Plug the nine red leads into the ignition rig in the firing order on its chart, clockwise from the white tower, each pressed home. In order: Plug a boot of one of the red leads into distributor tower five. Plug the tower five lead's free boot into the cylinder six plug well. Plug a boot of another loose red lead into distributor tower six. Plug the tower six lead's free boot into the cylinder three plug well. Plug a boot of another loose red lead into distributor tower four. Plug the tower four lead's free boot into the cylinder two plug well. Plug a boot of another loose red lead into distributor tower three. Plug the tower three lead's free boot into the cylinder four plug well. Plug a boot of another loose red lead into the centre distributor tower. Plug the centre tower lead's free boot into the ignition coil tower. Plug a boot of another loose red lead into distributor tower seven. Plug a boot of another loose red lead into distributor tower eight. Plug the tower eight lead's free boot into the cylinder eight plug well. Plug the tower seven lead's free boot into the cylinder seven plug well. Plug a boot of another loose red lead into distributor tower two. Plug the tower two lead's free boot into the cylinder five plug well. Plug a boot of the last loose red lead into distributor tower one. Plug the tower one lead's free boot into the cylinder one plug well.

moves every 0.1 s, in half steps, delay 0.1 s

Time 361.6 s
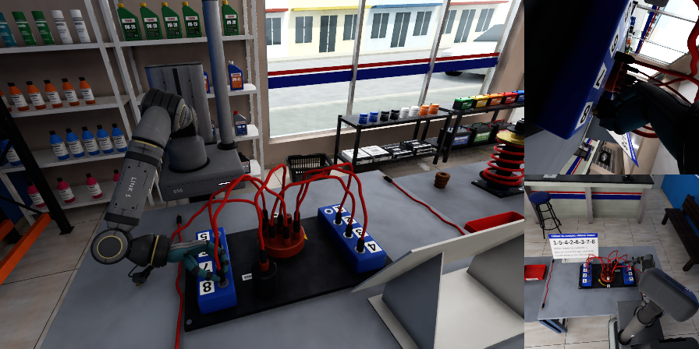C529 R472613341574551456553494584009t512528604i515550605m503549605e441539397

R499516494524500486500m501490495
R499518494517500490500
R499518494511502493500t507525489i493489495m501488494
R499520494
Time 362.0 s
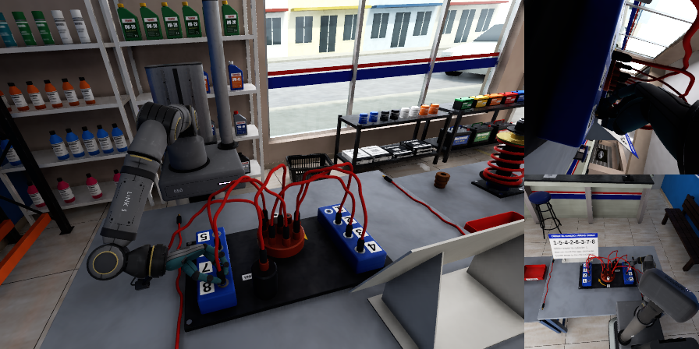C529 R472615341578550464552479583007t509529603i525547604m503551606e437546394

R497520494
R496518498t511523490i496484494m500485493
R496516500500500502500
R498514502498500504500t509523489i497483493m501487494
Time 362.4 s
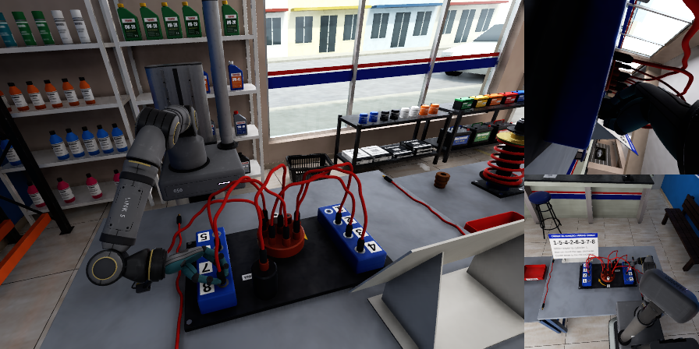C529 R472616340579549464552476582008t507531603i519550605m503552606e436548393

R500512502493500507500
R502512500489502509500
R502508498487502511500
R502508496489500507500
